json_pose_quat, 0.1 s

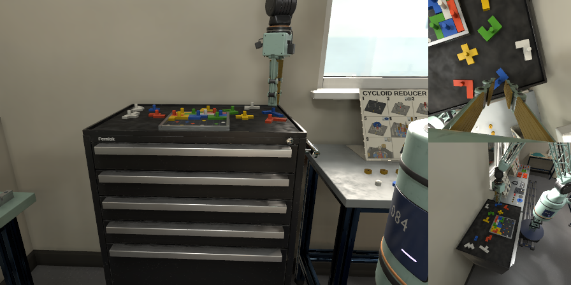R 271 -662 60, 0 0 -100, -42 -91 0, 30. Base. Camera 454 425 232, 5 -95 -31, -100 -5 0
{"arm": {"position": [0.271, -0.662, 0.060], "rotation": [0.000, 0.976, -0.217, 0.001], "gripper": 0.030}, "base": [0.000, 0.000, 0.000]}

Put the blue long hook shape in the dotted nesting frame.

{"arm": {"position": [0.272, -0.662, 0.050], "rotation": [0.001, 0.976, -0.217, 0.000]}}
